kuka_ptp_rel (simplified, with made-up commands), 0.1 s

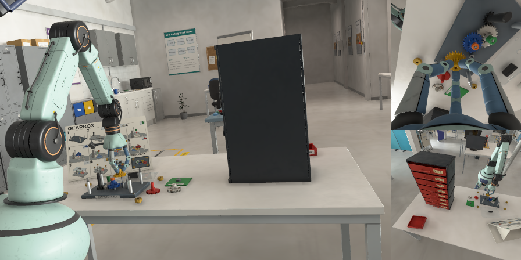R joints -25 22 115 -8 35 4, 371 185 112, -1 -1 -100, 89 45 -1, 13, tips 0 -13 146, 12 7 146, -14 8 146. Torso joints 205. Base. Camera -524 -1008 472, 75 64 -16, 63 -77 -12

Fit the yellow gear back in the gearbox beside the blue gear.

PTP_REL {A1 -0.49, A2 1.37, A3 -2.50, A4 0.08, A5 1.39, A6 1.86}
GRIP(0.0)
